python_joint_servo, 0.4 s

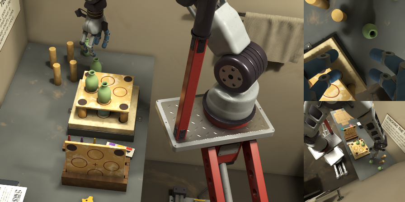R joints -38 42 100 0 38 86, 677 357 952, 0 0 -100, 67 -74 0, 48, tips 19 -32 146, 18 32 147, -18 32 146, -18 -32 147. Torso joints 511. Base. Camera -679 616 2054, 66 -25 -70, -27 -96 9
arm.servo_j([-0.668, 0.741, 1.744, 0.004, 0.658, 1.501])
arm.gripper.move(0.048)
arm.move_thumb(0.019, -0.032, 0.146)
arm.move_index(0.018, 0.032, 0.147)
arm.move_middle(-0.018, 0.032, 0.146)
arm.move_ring(-0.018, -0.032, 0.147)
torso.move(0.511)
base.move(0.000, 0.000, 0.000)

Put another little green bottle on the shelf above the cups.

arm.servo_j([-0.596, 0.915, 1.610, -0.001, 0.612, 1.283])
